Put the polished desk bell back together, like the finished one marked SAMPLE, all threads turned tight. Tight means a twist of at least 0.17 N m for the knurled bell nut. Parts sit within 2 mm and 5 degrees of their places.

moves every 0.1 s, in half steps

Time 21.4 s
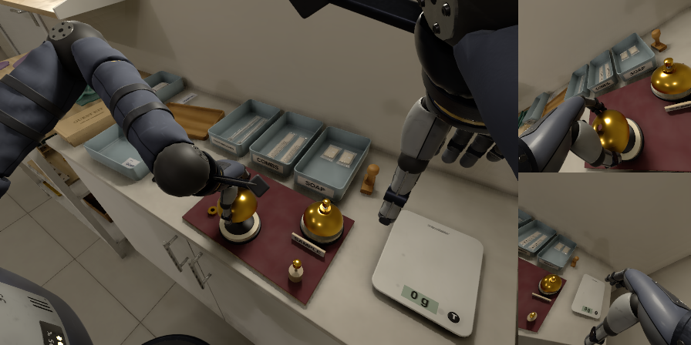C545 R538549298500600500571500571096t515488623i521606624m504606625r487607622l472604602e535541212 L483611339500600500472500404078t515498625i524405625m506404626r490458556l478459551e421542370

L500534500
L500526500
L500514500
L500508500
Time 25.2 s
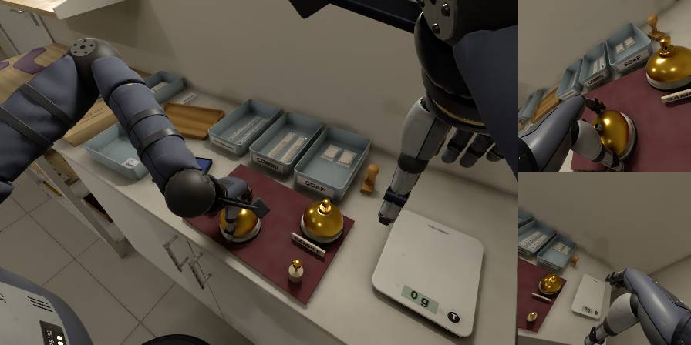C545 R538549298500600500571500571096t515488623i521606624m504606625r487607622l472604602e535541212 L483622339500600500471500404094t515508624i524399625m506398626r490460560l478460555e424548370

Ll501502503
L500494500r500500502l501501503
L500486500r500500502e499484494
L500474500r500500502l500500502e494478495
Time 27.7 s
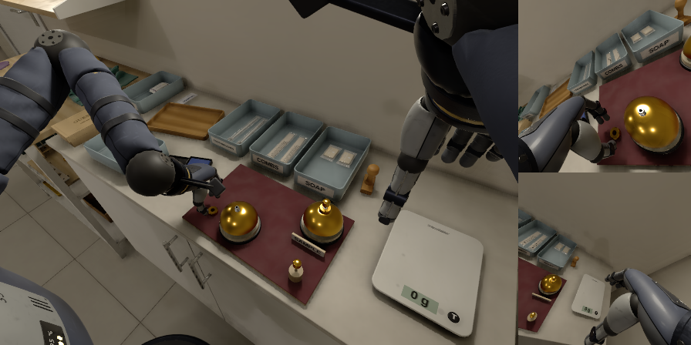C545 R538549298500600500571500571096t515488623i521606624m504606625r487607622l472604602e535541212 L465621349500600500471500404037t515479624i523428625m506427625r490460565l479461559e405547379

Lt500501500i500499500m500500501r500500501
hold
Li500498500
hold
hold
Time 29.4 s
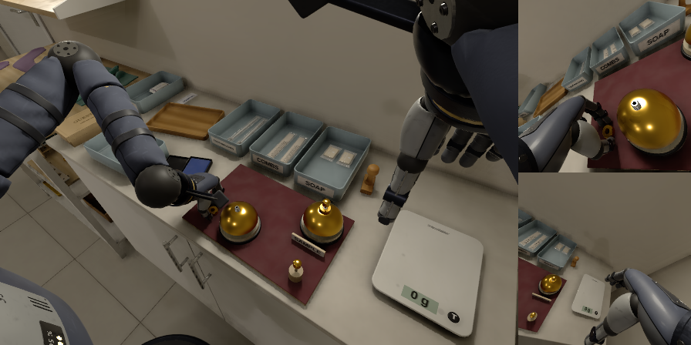C545 R538549298500600500571500571096t515488623i521606624m504606625r487607622l472604602e535541212 L466629349500600501472501404023t515472624i523435625m506433626r490460566l479461559e407552380

Lt500498500i500501500m500504499
L498506496t501495498i500503499m500503498r500500499l500500499
Lt501488496i499506498m500506497r500500497l500500497
Lt502486495i499509497m500508497
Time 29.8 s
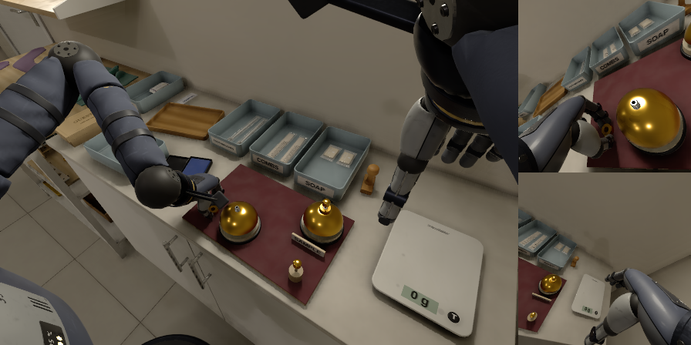C545 R538549298500600500571500571096t515488623i521606624m504606625r487607622l472604602e535541212 L466629349501600500472501404018t515468623i524436625m506435625r490460564l479461557e408552380

L498502498t501487496r500500497l500500497
L498490498i498510497r500500497e498484496
L500472498r500500497l501499498e494478495
L506452497500494500500t501487496r500500497l501499498e497472494
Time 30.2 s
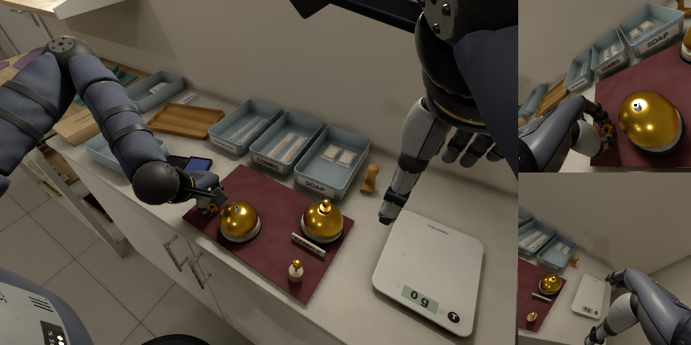C545 R538549298500600500571500571096t515488623i521606624m504606625r487607622l472604602e535541212 L466625349500600500472500404017t515468623i523437625m506436625r490460561l479460555e407549379

L513438493500486500500r500500497l500499498
L528430484500472500500
L540430476500460502500r500499498l500500498e557450453
L549444468500452502500e570436434
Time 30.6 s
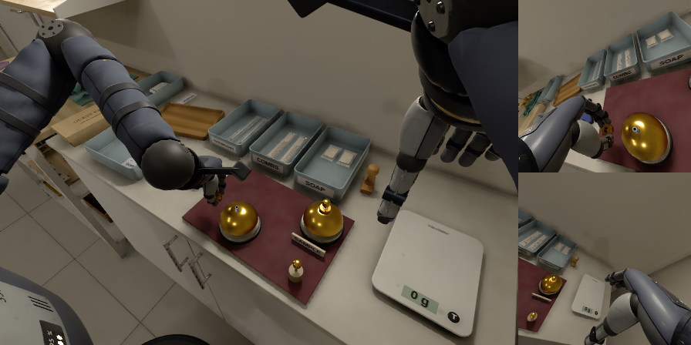C545 R538549298500600500571500571096t515488623i521606624m504606625r487607622l472604602e535541212 L472611345500600500496500400017t515468623i523437625m506436625r490459558l479459552e413541374

L551460467500450500500e571442424
L547478470500454500500r499499499l500499499e564470436
L536492477500462500500e552496455
L523506488500476500500
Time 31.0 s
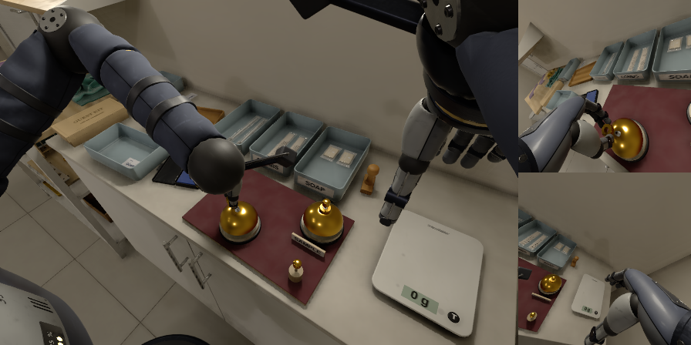C545 R539549298500600500571500571096t515488623i521606624m504606625r487607622l472604602e535541212 L482607339500600500527500404017t515468623i523437625m506436625r490458557l478458551e427534360

L511516495500488500500r500499499
L504514498
L500508498
L500502500500500498500
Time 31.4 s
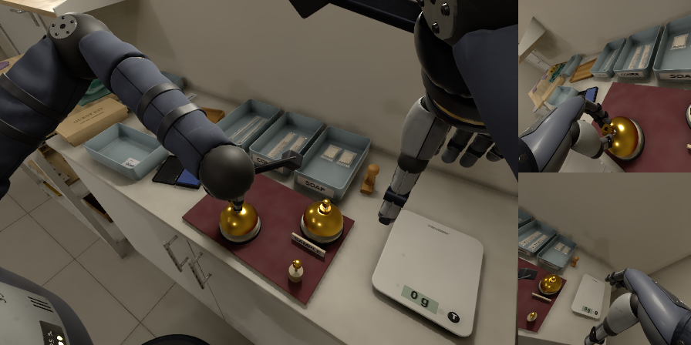C545 R538549298500600500571500571096t515488623i521606624m504606625r487607622l472604602e535541212 L483610338500600500530500405017t515468623i523437625m506436625r490458556l478458551e430535359

hold
hold
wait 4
L500502500
L500504500
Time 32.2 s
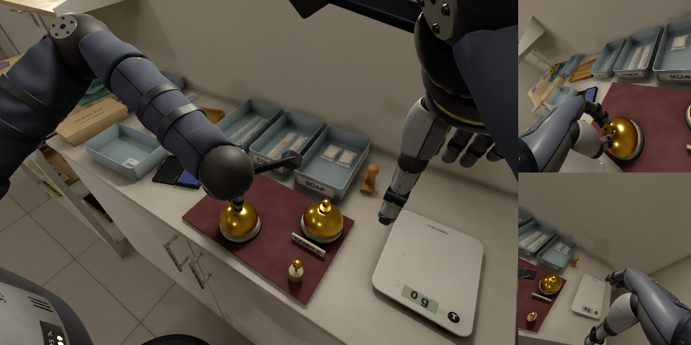C545 R538549298500600500571500571096t515488623i521606624m504606625r487607622l472604602e535541212 L483610339500600500531500405017t515468623i523437625m506436625r490458556l478458551e430536359

L500506500
L500508500500496500500
L500508500500482500500
L498504500500466500500e514496483
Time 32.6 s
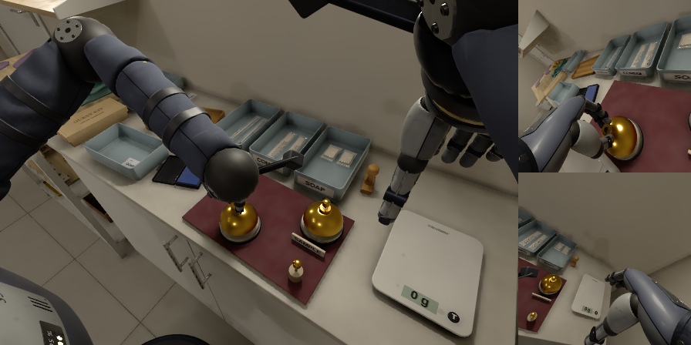C545 R538549298500600500571500571096t515488623i521606624m504606625r487607622l472604602e535541212 L483611339500600500539500408017t515468623i523437625m506436625r490458556l478458551e431537359

L498502500500460502500e515484473
L500500498500458502500
L502498498500458500500e514498483
L502500500500458500500e512490477
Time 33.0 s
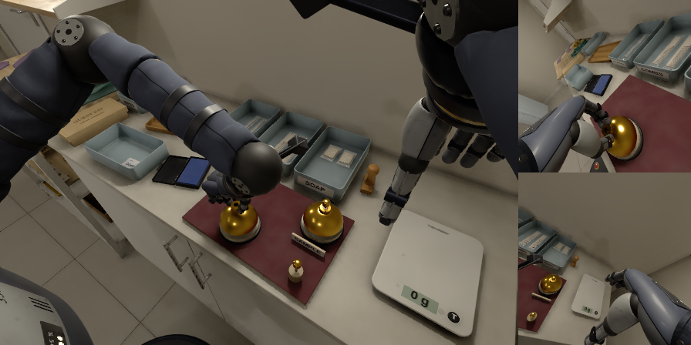C545 R539549298500600500571500571096t515488623i521606624m504606625r487607622l472604602e535541212 L483611339500600500563500423017t515469623i523437625m506436625r490458556l478458551e435535354

L500500502500458500500
L500500502500458500500e508484477
L498502502500460500500e511456449
L498502500500462500500e512450435
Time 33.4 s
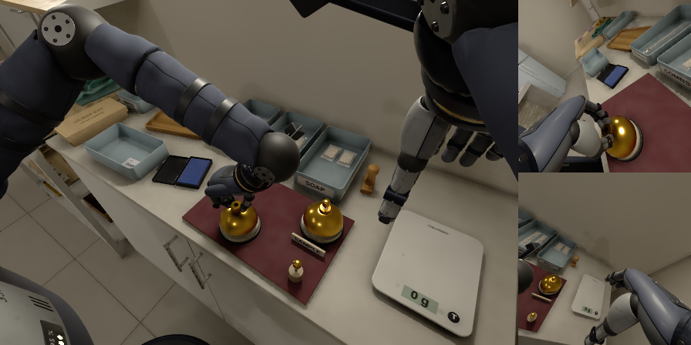C545 R538549298500600500571500571096t515488623i521606624m504606625r487607622l472604602e535541212 L483612339500600500586500449017t515469623i523437625m506436625r490458556l478458551e437530347

L500500498500476500500e508472457
L500498500
hold
hold
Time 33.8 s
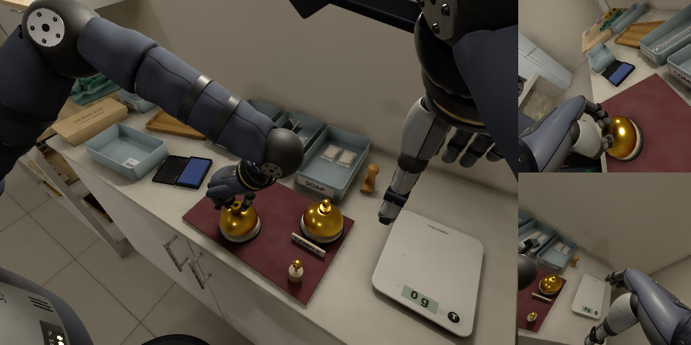C545 R538549298500600500571500571096t515488623i521606624m504606625r487607622l472604602e535541212 L483612339500600500590500456017t515469623i523437625m506436625r490458556l478458551e438527341

L500502500
L500506498
L500506500
L498506500500508500500
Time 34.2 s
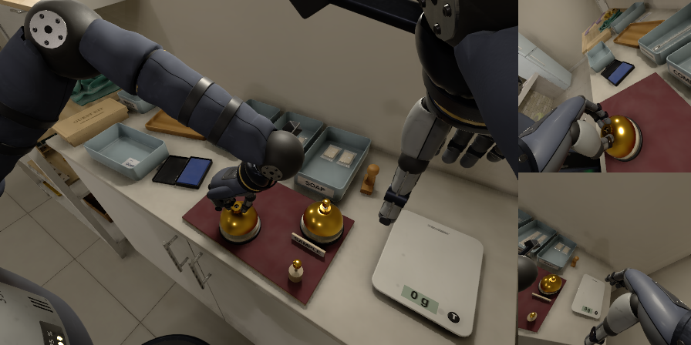C545 R539549298500600500571500571096t515488623i521606624m504606625r487607622l472604602e535541212 L483613339500600500589500455017t515469623i523437625m506436625r490458556l478458551e439527342

L498504500500548500500i499509497m500505498r500499500e487512531
L498502500498592500500e474528566
L500502500498612500500e466524569
L500502500500616498500
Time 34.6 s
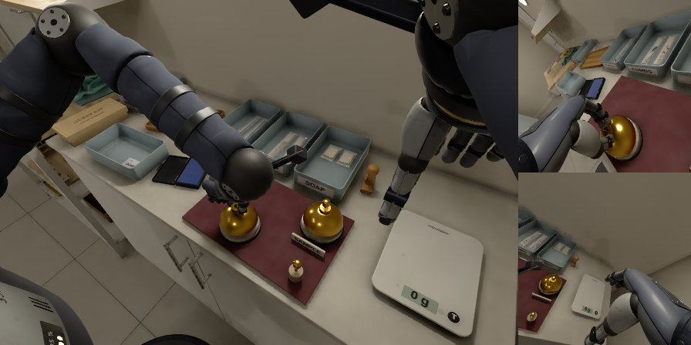C545 R538549298500600500571500571096t515488623i521606624m504606625r487607622l472604602e535541212 L483613339500600499542500409017t515469623i523438625m506437625r490457556l478458551e434531352

L500502498500616498500
L500502498500616500500
L500502498500616500500e429490552
L500502498500616500500
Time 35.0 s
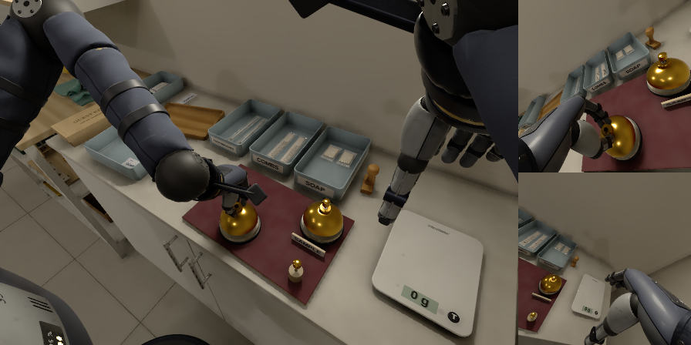C545 R538549298500600500571500571096t515488623i521606624m504606625r487607622l472604602e535541212 L483613338499600500457500410017t514469623i523438625m506436625r490457556l478458551e421528362

L500502500500616500500e408512564
L498502500498612500500
L498500500498604498500e413524550
L500502500498594498500
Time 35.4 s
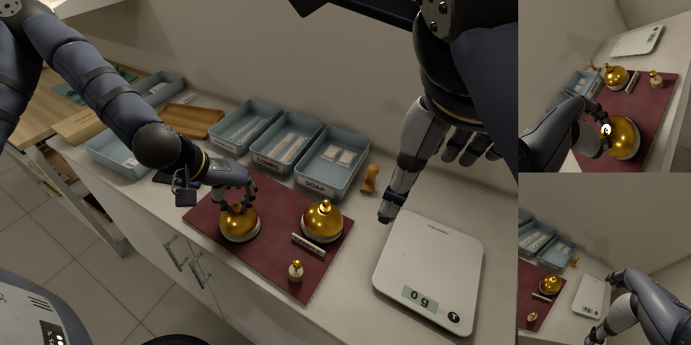C545 R538549298500600500571500571096t515488623i521606624m504606625r487607622l472604602e535541212 L482613338500600500405500469017t514469623i523438625m506436625r490457556l478458551e401531374

L500502498500584500500
L500502498500572500500
L500502500498564500500
L500500498498562498500e482548524
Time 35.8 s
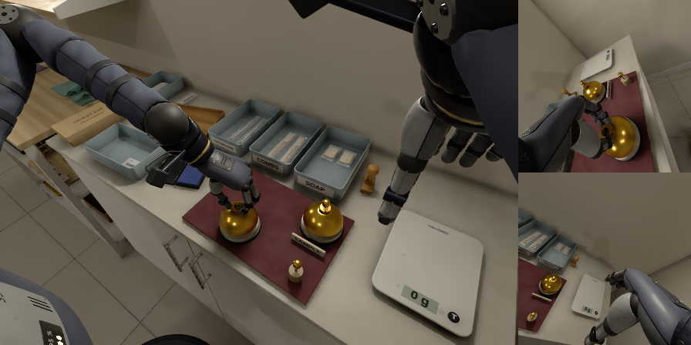C545 R538549298500600500571500571096t515488623i521606624m504606625r487607622l472604602e535541211 L482613338500600500403500522017t514469623i523438625m506436624r490457556l478458551e393536378

L502500498500562498500e489586535
L500502498500566500500t503485496i499507498m499504500e499612536
L500502498500570502500e512616527
L500502500500576502500e529600513
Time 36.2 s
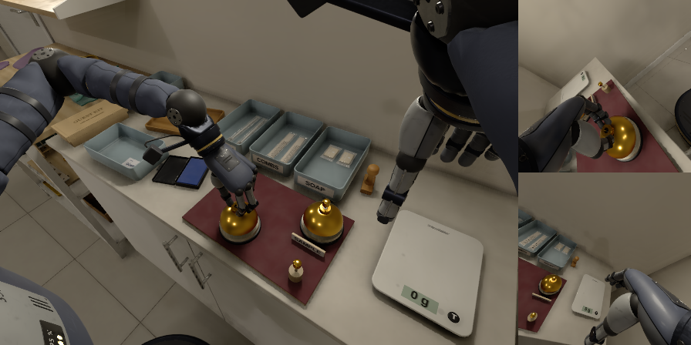C545 R538549298500600500571500571096t515488623i521606624m504606625r487607622l472604602e535541212 L482613339500600501425500567017t515470624i523438625m505437625r490457556l478458551e392556385

L500502500500588502500
L500502498500598502500
L500502498500608502500
L500502498500614502500e598516465
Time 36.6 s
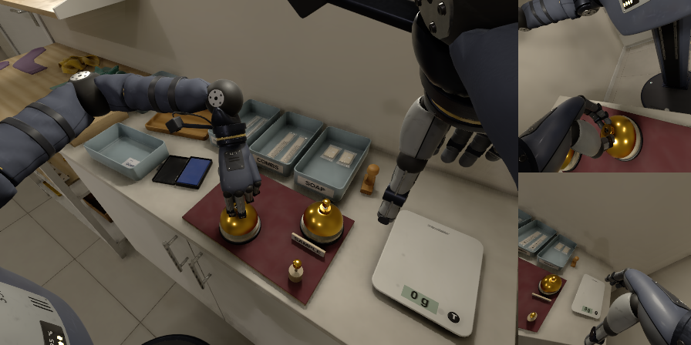C545 R538549298500600500571500571096t515488623i521606624m504606625r487607622l472604602e535541212 L482613339501600500491500600017t516469624i524438625m505437625r490457556l478458551e405568383

L500502498500616502500
L500502498500618502500t500485495i499508497e601498447
L500502498502618502500e594480442
L500502496504618502500e580446439
